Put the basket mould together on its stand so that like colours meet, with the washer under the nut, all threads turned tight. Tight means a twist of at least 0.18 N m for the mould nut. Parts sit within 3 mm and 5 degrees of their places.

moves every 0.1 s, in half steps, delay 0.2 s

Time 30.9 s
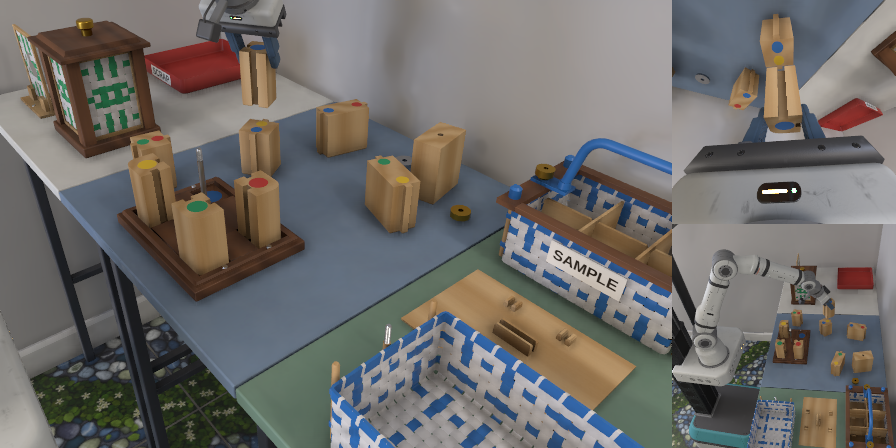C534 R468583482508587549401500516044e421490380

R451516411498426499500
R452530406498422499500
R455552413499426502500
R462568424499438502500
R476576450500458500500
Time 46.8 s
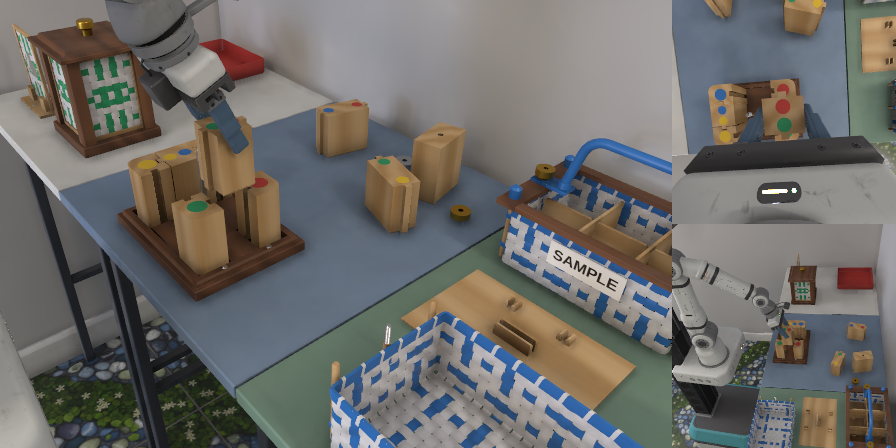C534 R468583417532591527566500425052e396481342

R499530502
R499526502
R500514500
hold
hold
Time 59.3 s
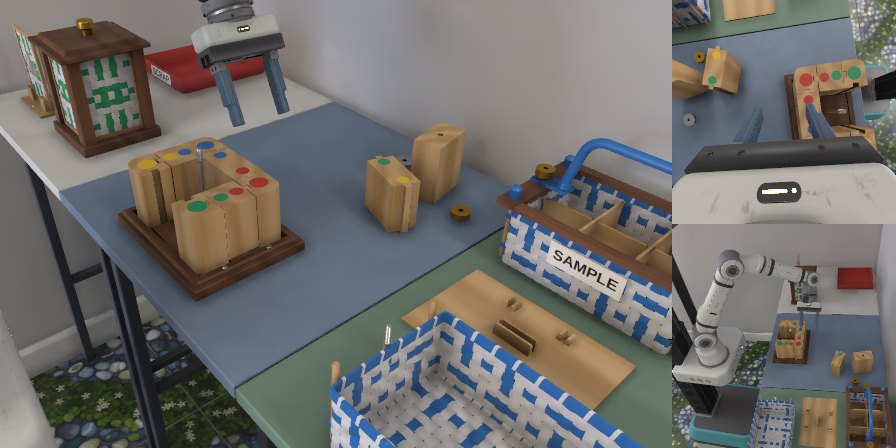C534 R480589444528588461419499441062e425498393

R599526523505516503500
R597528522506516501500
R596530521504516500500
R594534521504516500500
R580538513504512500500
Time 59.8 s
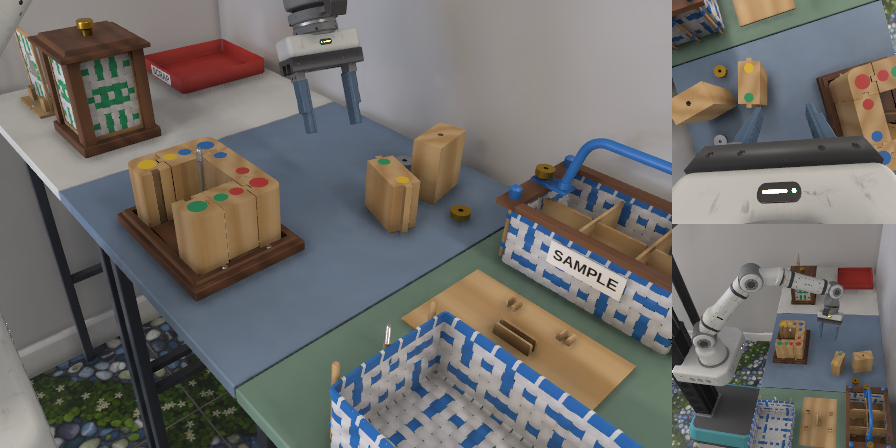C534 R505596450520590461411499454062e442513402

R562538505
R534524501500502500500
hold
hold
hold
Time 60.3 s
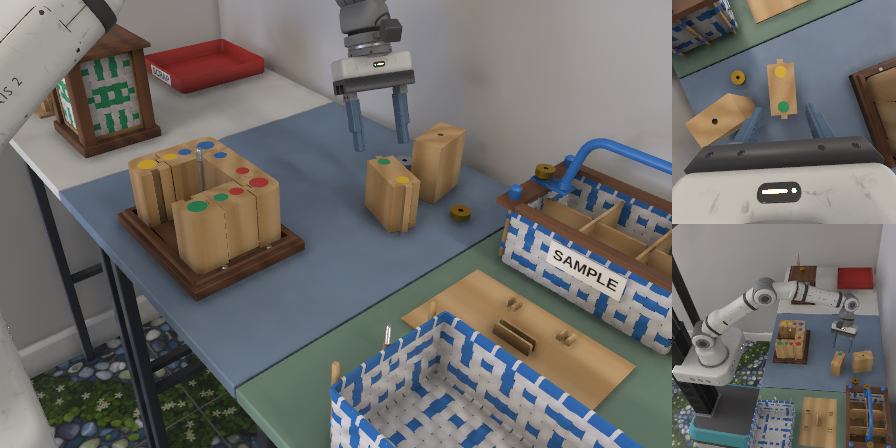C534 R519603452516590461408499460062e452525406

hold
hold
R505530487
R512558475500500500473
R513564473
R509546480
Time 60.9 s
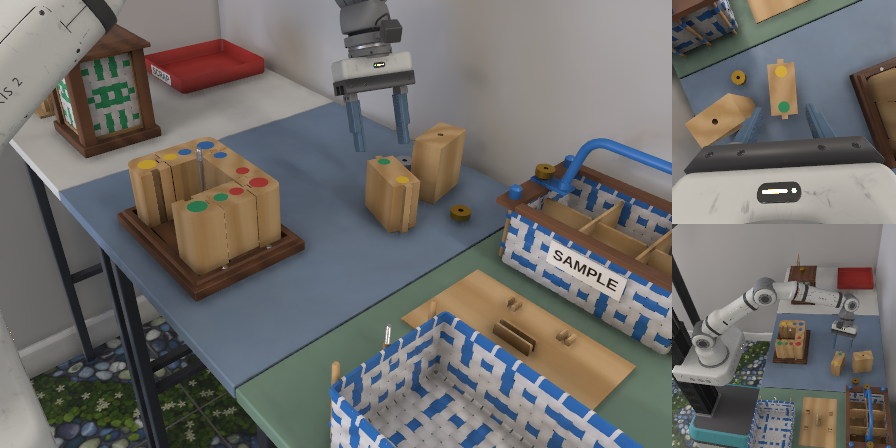C534 R519607450517590461409499460062e453525406

R502524488
hold
hold
hold
hold
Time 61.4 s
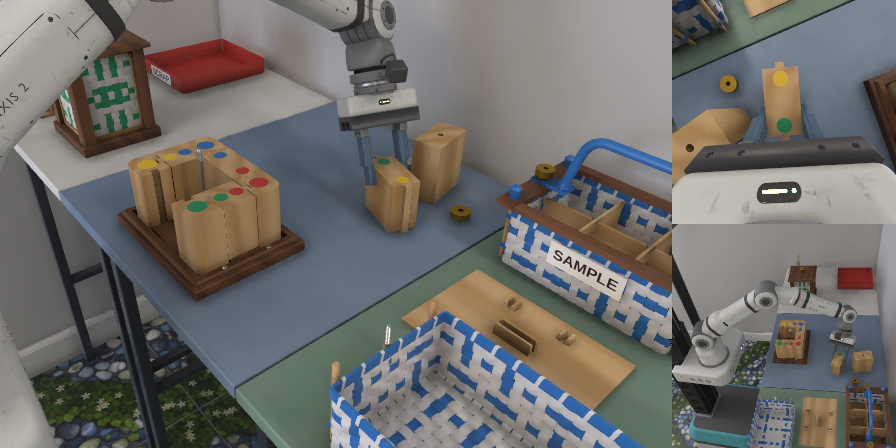C534 R521615447517590461409500460044e454526405

R499462502
R496426500500502500500
R478400490501516498500
R457402478501534498500
R443418475500556500500
R435436473499572502500
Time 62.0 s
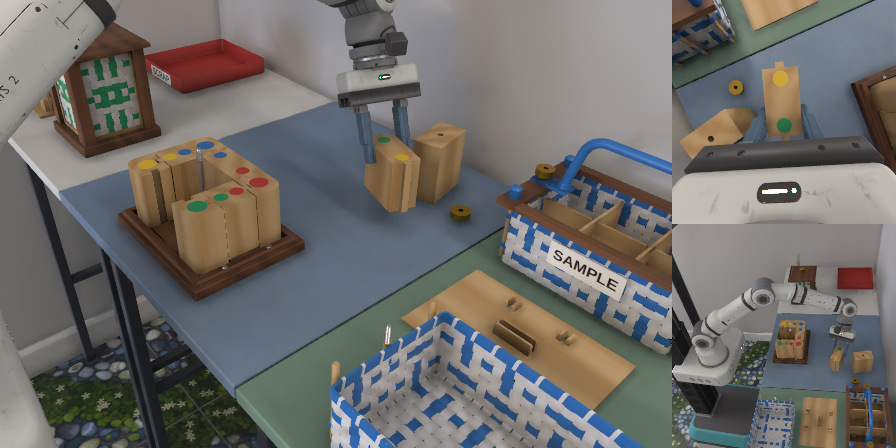C534 R518601446514591460406500466044e450518402

R435450473499582502500
R433456472499584502500
R432460474500584500500
R432464474500582500500
R433464476499582502500
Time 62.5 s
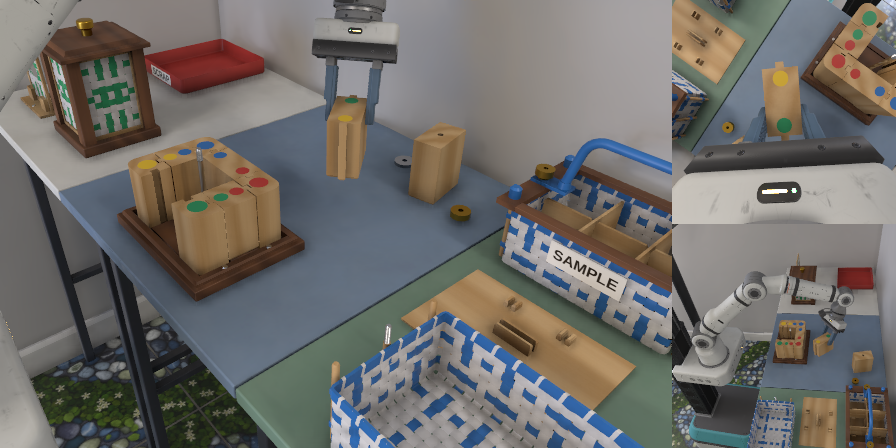C534 R502586439487591460405500530044e447511395

R433464476499584502500
R432468478499584502500
R433468476499582502500
R433470476500582500500
R435472477500582500500
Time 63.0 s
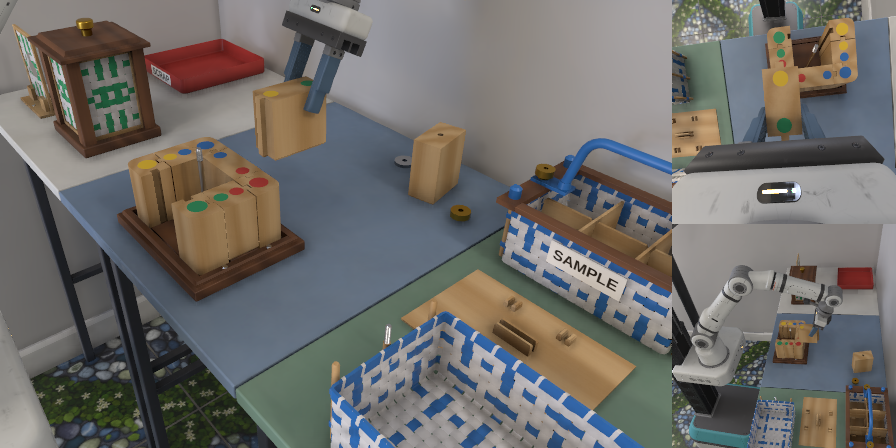C534 R485578433464591478448500586044e440499382

R434474479500582500500
R437476478499582502500
R438480476499582502500
R436482475500582500500
R431486473500580500500
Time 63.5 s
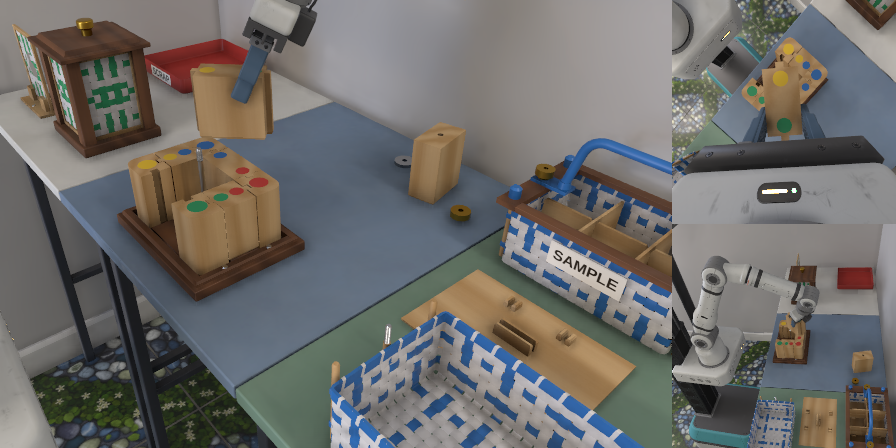C534 R468571427458590508519500598044e424486364

R427496471500576500500
R434526470500558500500
R447554475500536500500
R471570486501518503500
R489566496
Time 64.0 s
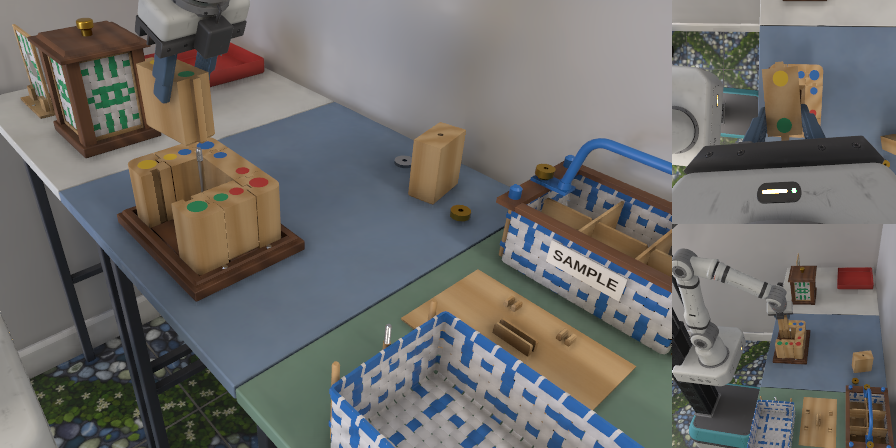C534 R451573420471591531572500569044e403481348

R498542499500500500500
hold
hold
hold
hold
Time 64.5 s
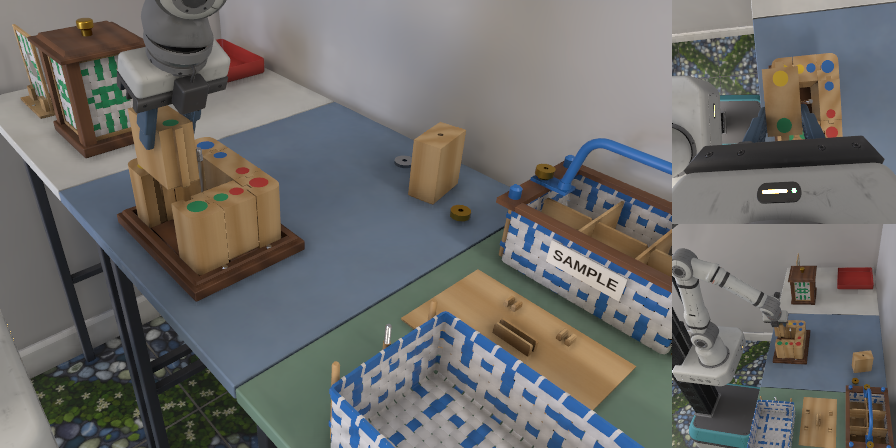C534 R448584419472590532576500565044e405481349

hold
R502514501
R502530501
R500532500
R500520500
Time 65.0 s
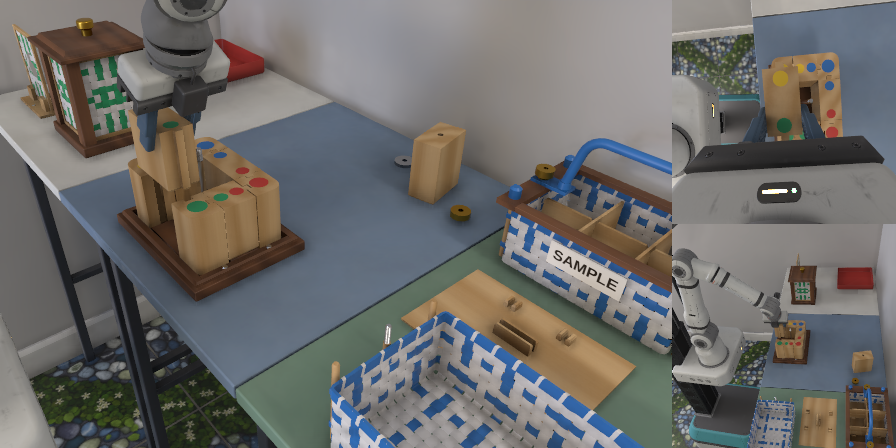C534 R449587419472590532575500566044e407481351

R500508500
R500502500
hold
hold
R500530500
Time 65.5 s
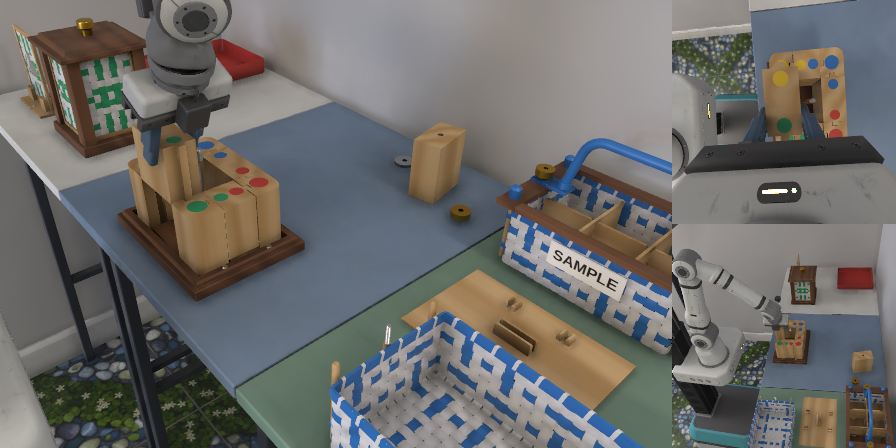C534 R449590419472590532576500566044e408482352

R500560500
R500574500
R501564498
R501548498
R500536500
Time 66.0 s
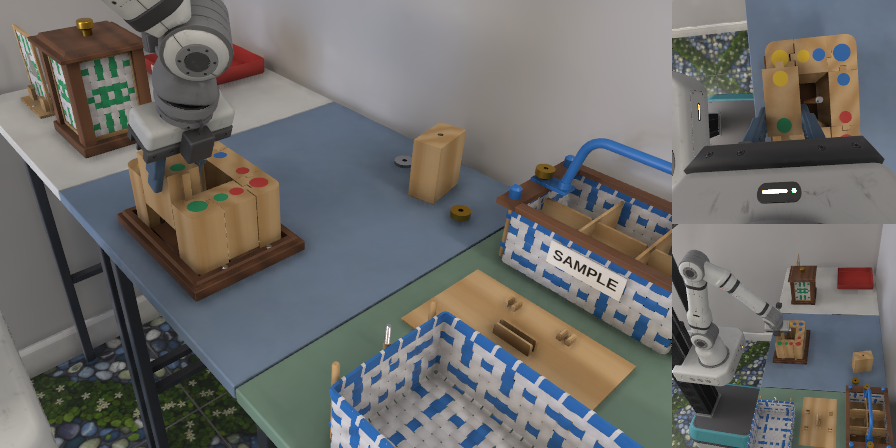C534 R449603419472590532576500566044e416483358

R500524500
R500516500
R500506500
R500502500
hold
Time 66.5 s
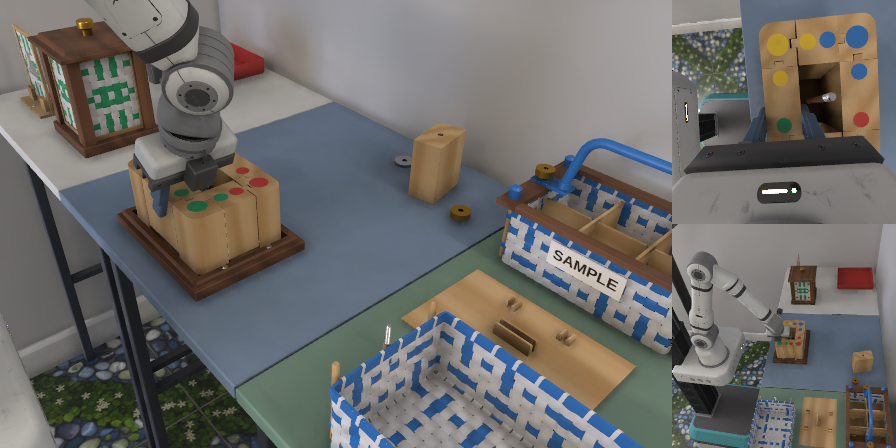C534 R449609419472590532576500566044e420485361

hold
R500500500500500500510
hold
hold
hold
R500480500
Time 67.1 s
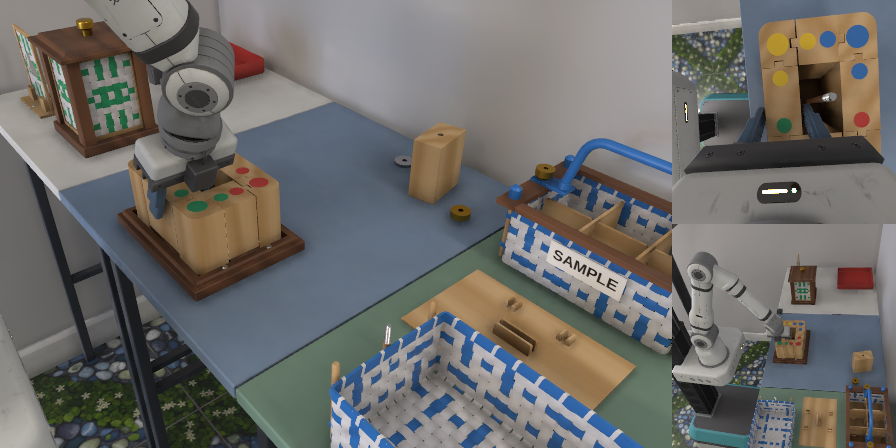C534 R449609419472590532576500566054e420485362

R500442500
R500408500
R503394499
R522404510500504500512
R553426525501512503500
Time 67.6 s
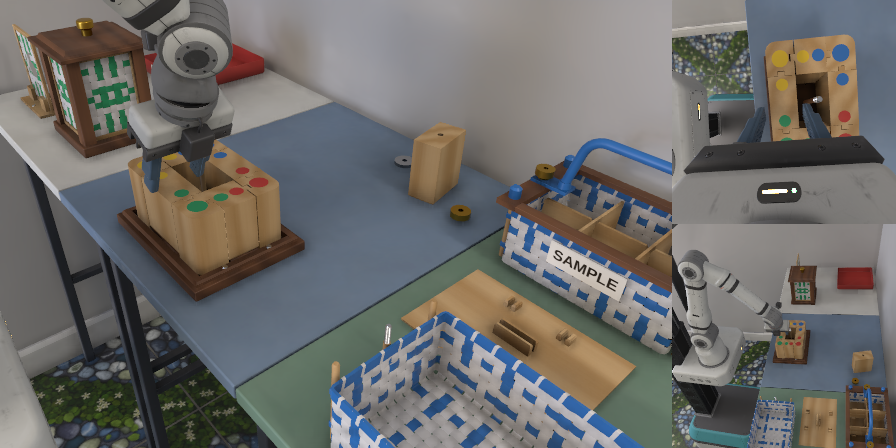C534 R449594419472590532576500566054e410482354

R581454539503526504500
R598480546504538505500
R603494549505546503500
R606502548506552501500
R606508548506554501500
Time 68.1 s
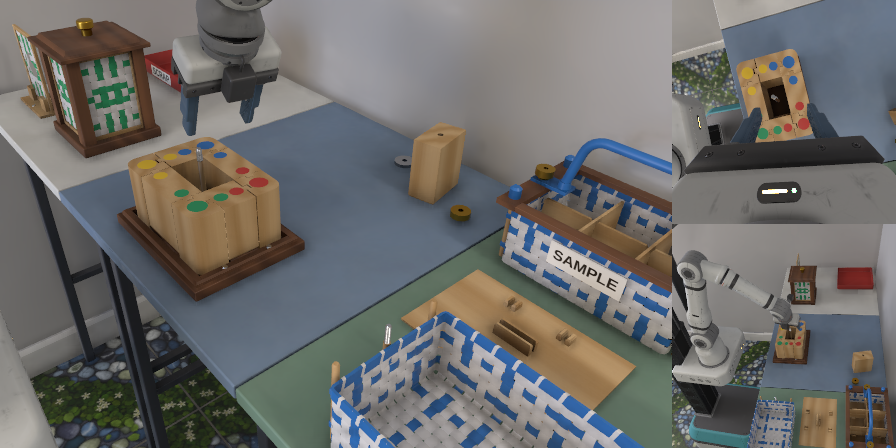C534 R468582428479589540589501545066e417483357

R606512548507554499500
R608514549507554499500
R607516546507554499500
R607518546508554498500
R607522546508554498500
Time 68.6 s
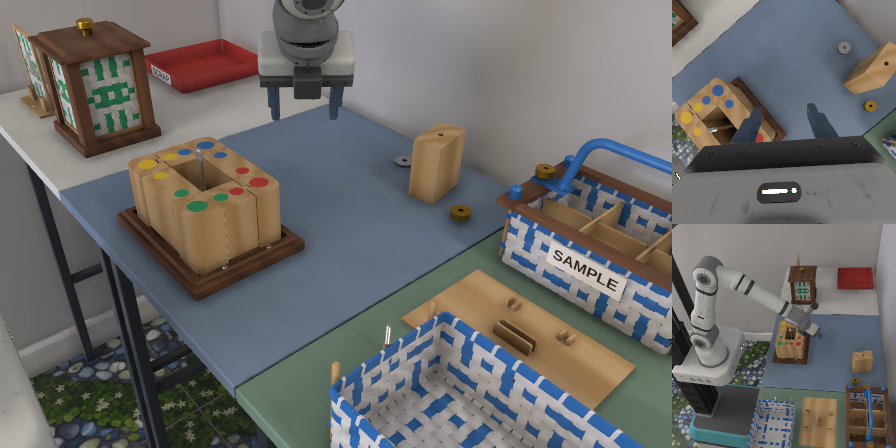C534 R496585441499587550600501500066e430488365

R605524545508554498500
R605524545506554497500
R604526544505550496500
R601528545505544496500
R593532543505534496500
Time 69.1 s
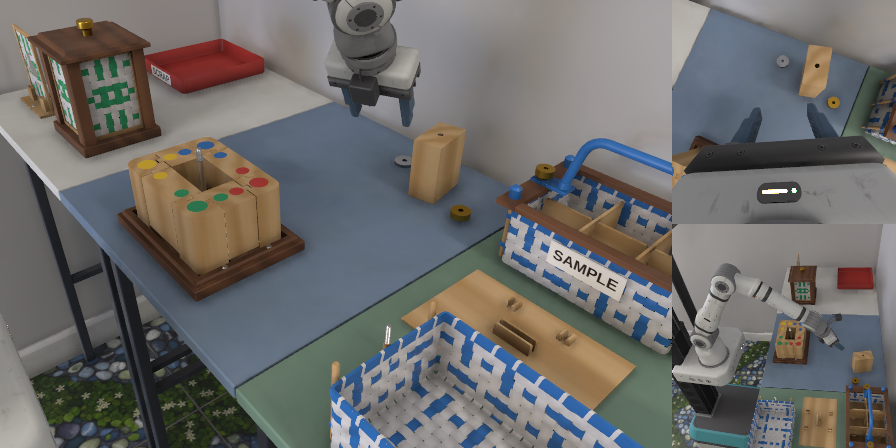C534 R522591452524584549589501455066e443497375

R577534539505522496500
R552528529502512497500
R524516514
R505502503
R498498499
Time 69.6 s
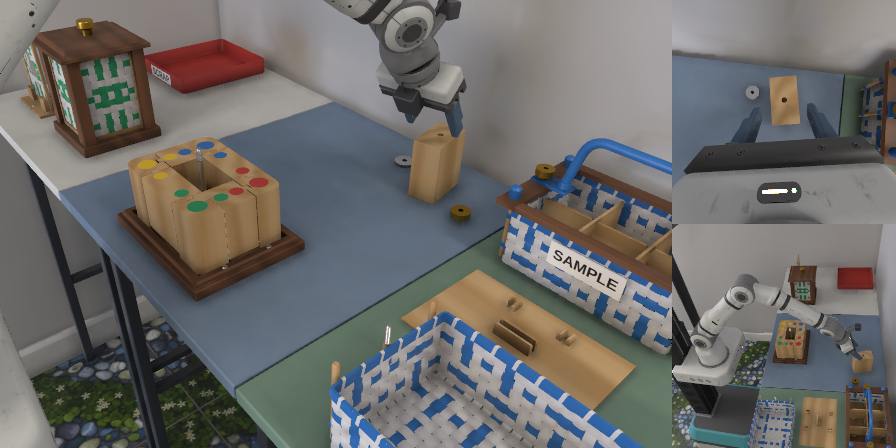C534 R539598460534582546580500440066e453507384

hold
R505512507
R514530517
R517542523500500500473
R515540522
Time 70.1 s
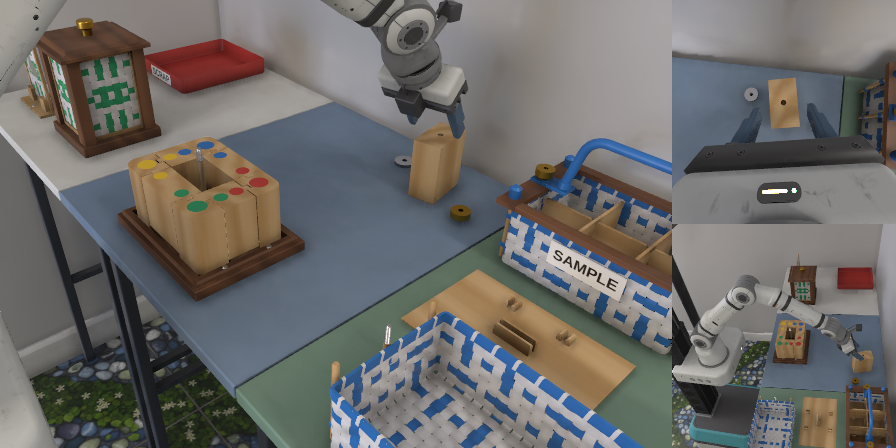C534 R540600462535582546580500440066e454509385

R508524514
hold
hold
R500500500
hold
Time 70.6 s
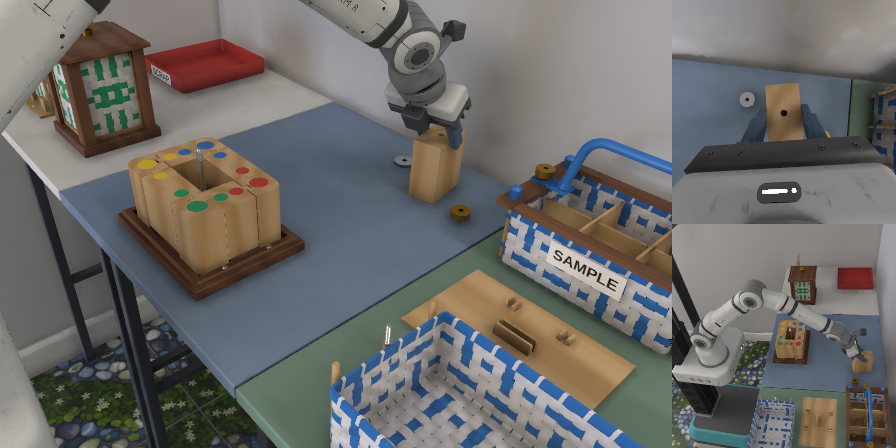C534 R543606465535582546580500440047e457514388

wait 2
R482472492500496500500
R459442484500492500500
R431424473500480500500
R409432465500466500500
R400442462500452500500
R393444461500446500500
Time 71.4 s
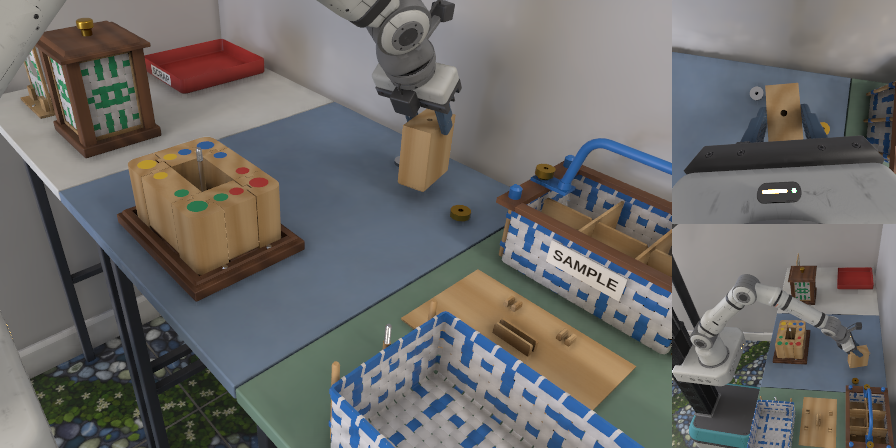C534 R532595461530582549585500448047e448503381

R391446462499442502500
R392448460499442502500
R391450457502442501500
R389450456502442501500
R389452456500440500500
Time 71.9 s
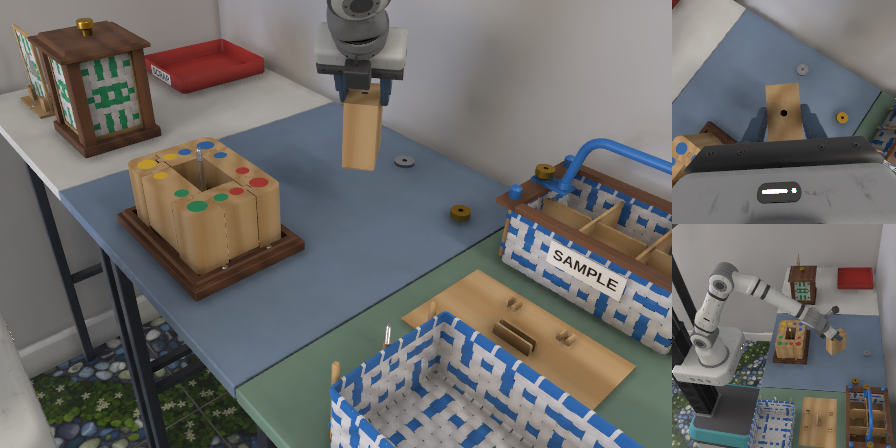C534 R506582451504582557600500493047e434491368

R389454456499440502500
R388456454499440502500
R389456452500442500500
R391460453500448500500
R395464455499458502500
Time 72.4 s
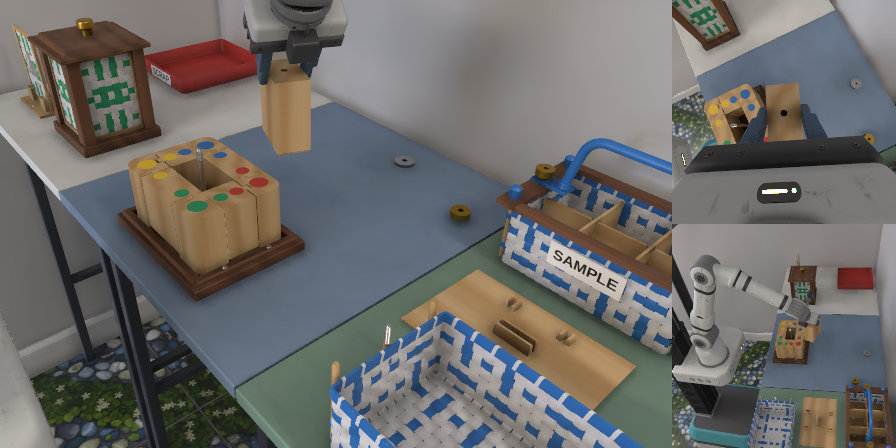C534 R478570440475582552590500543047e421485359

R411480462499472502500
R432496471500484500500
R463502484
R487500495
hold
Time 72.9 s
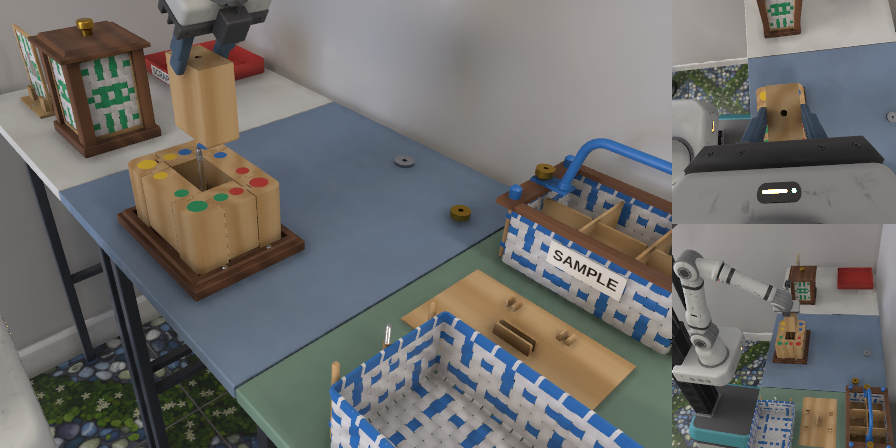C534 R455565430462582544576500565047e409482352

hold
R498516499
R499530497
R498530499
R501520498
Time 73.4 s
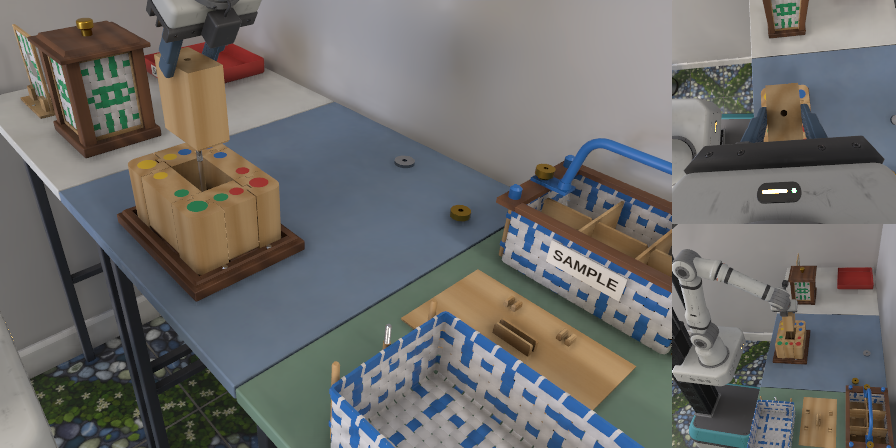C534 R455567430462582543575500566047e410482353

hold
hold
R500498500
hold
R500502500
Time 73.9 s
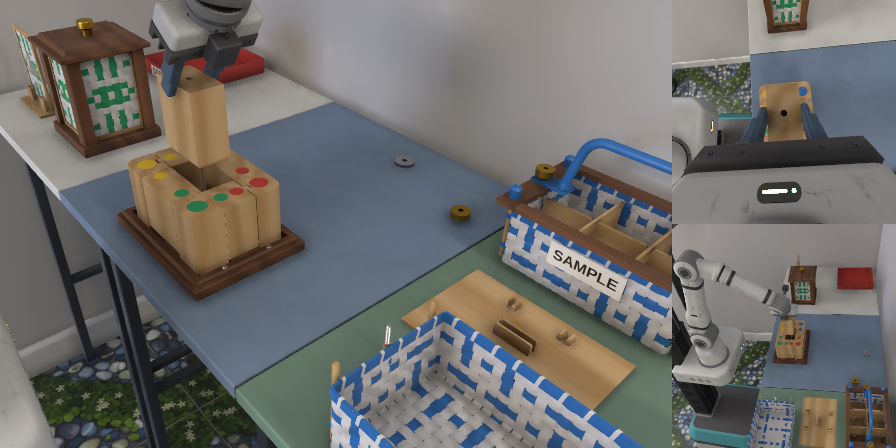C534 R455571430462582543576500566047e411482353

R500518500
R500536500
R500540500
R500532500
R500520500
R500516500
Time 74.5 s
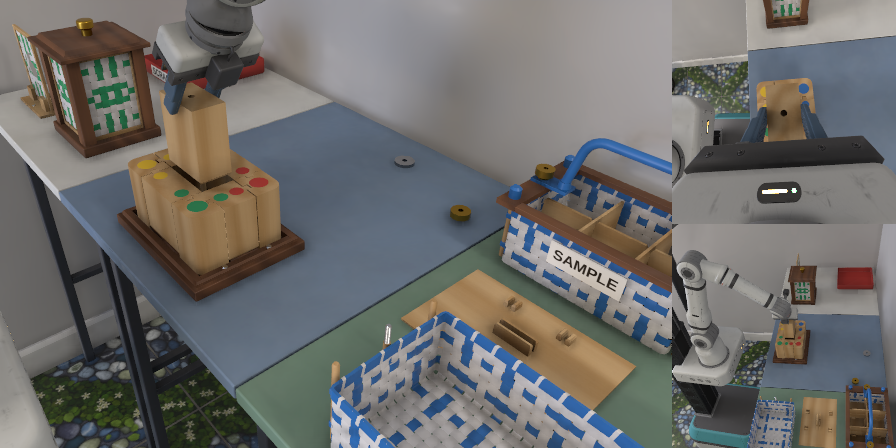C534 R455579430462582544576500566047e414483355

hold
hold
hold
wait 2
R501530498
R501560498
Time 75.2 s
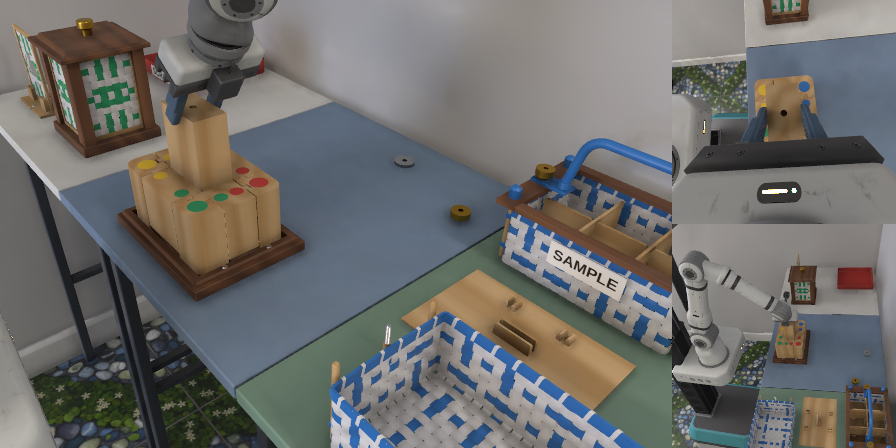C534 R455581430462582543576500565047e415483356

R500574500
R500564500
R498548499
R501536498
R500524500
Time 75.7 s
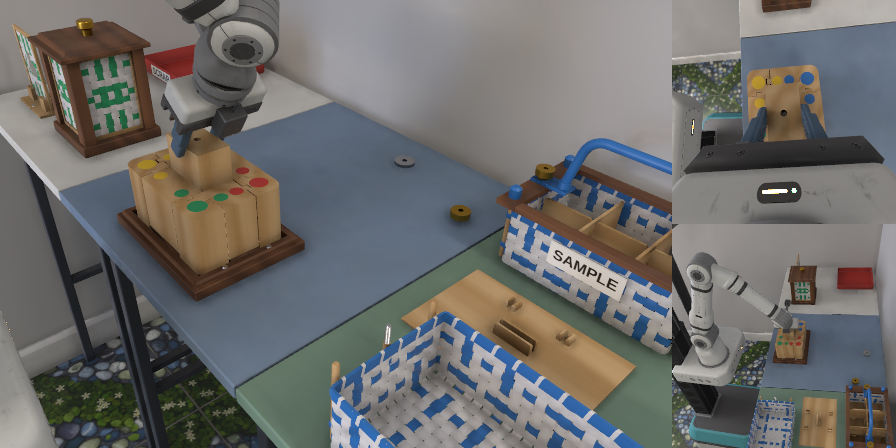C534 R455595430462582544576500566047e423486362

R500516500
hold
hold
hold
R500500500500500500511
